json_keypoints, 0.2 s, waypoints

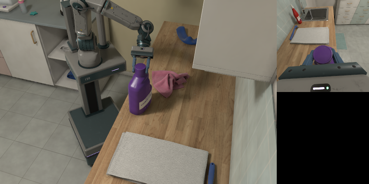R 567 114 266, 63 -48 -61, -61 -79 -1, 56. Camera 1472 -362 1092, -64 33 -69, 46 89 -1
{"arm": {"points": [490.9, 171.0, 339.1, 590.0, 143.9, 266.3, 543.7, 83.4, 265.6]}}

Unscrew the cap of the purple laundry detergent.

{"arm": {"points": [485.1, 151.1, 321.8, 584.4, 142.9, 247.0, 557.2, 82.2, 247.2]}}
